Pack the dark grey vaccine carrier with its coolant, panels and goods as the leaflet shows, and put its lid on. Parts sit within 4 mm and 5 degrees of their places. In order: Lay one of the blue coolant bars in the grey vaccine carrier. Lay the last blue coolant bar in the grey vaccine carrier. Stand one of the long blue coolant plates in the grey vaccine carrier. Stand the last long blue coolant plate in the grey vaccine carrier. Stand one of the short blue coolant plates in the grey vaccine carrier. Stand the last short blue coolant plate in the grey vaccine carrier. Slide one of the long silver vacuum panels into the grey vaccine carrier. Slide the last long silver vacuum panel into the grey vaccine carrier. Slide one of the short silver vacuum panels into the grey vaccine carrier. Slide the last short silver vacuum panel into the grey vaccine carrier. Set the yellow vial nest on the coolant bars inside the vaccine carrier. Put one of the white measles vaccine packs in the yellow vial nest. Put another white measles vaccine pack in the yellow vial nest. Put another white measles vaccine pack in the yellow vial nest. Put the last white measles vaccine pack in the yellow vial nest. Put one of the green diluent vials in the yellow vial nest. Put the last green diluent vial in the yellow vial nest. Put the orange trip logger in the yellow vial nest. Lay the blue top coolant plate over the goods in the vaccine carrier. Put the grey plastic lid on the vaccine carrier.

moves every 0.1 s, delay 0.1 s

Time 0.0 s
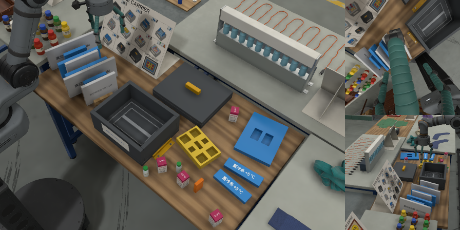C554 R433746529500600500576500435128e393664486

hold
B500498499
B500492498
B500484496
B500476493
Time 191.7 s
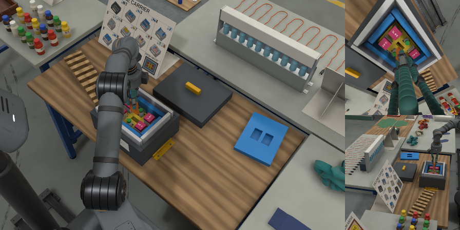C554 R461789472501600500435500424023e458698416

R501530501
R500521501
R499514500
R499512499
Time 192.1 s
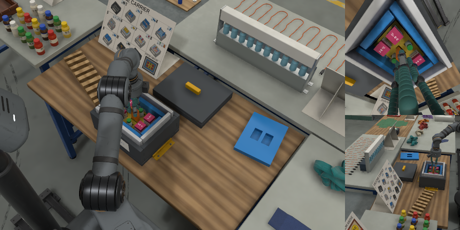C554 R461800472501600500435500424023e458703418

R499511500e498509500
R500511500e499510502
R500510500e499509501
R500509500e500505502
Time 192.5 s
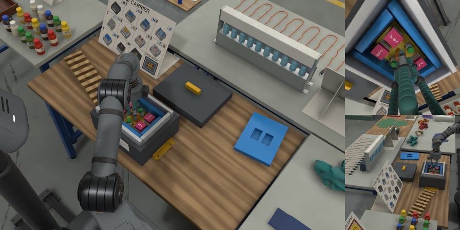C554 R461804472501600500435500424023e457707418

R500507500e500504501
hold
R500501500
hold
hold
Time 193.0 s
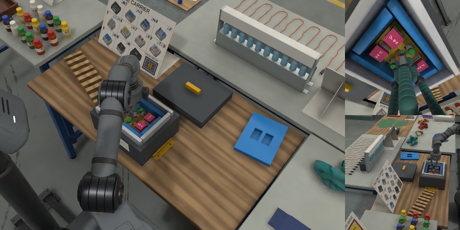C554 R461806472501600500435501424023e457708418

R500491500
R500481500
R500472500
R500468499
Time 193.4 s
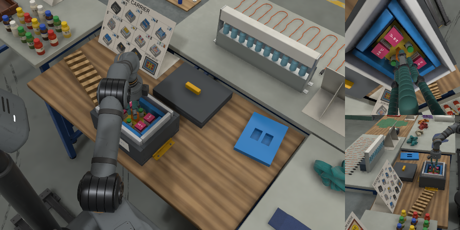C554 R461799472501600501435501424023e457703417

R500468500
R501472501499498500500
R501482501499488500500
R501492501500477501500
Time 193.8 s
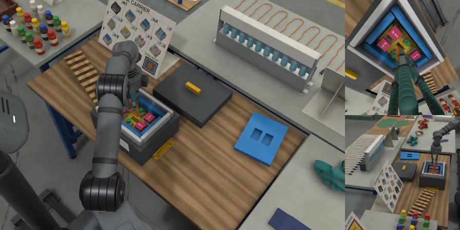C554 R461787472501600500441501419023e458697416

R501498500500468501500
R500499500500463500500
R500499501500462500500
R500499501500462500500
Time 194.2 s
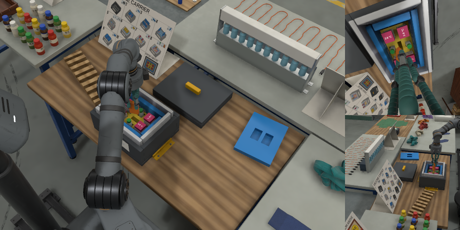C554 R461787472501600500489500401023e459695416

R501499501500462501500
R501499501500462501500
R501499500500461500500
R500499500500461500500
